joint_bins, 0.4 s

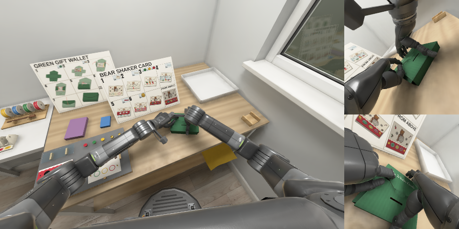R joints 33 28 -50 99 12 -80 59, 492 -147 812, -3 0 -100, 98 -17 -3, 96, tips 15 -35 107, 21 128 109, 4 129 110, -12 126 110, -29 118 91. L joints 36 22 -64 91 22 -32 22, 489 -44 815, 26 -26 -93, -66 65 -37, 0, tips 33 -78 94, 28 -109 121, 5 -40 64, -10 -37 58, -22 -37 54. Torso joints 343. Base. Head -7 50. Camera 73 -9 1429, 62 -7 -78, -12 -99 0

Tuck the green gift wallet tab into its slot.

127 130 128 135 126 125 130 255 128 129 129 128 126 129 128 127 129 128 127 128 128 127 130 130 132 126 134 132 127 126 0 128 128 128 128 128 128 128 128 128 128 128 128 128 128 128 128 128 128 128 128 128
